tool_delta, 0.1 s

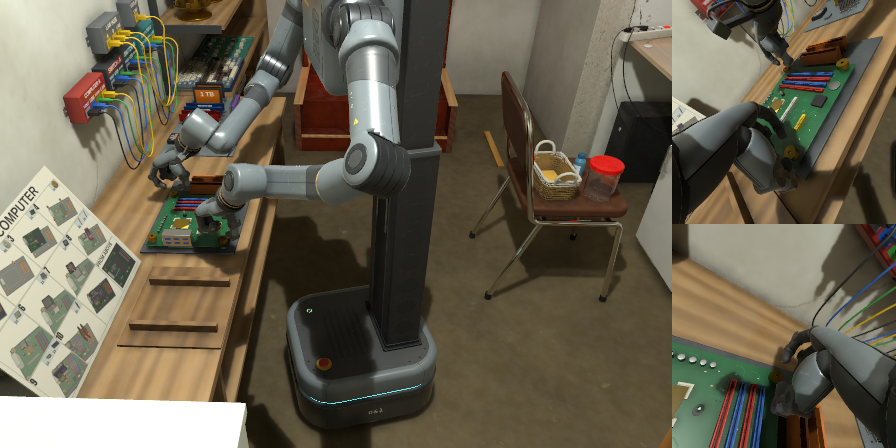R -437 822 1264, 0 100 1, -93 0 36, 16, tips 17 24 108, 26 69 109, 6 44 74, -13 40 66. L -276 823 1061, 0 100 0, 86 0 -51, 16, tips 17 -24 107, 26 -69 109, 6 -44 75, -13 -40 67. Base. Camera 872, 0 60 80, 100 0 0

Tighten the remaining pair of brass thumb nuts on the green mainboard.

R500500490500500500501t499500500i500501500m500500500r500500500 L500500490500500500499t500499500i500501500m500500499r500500499 B500500500
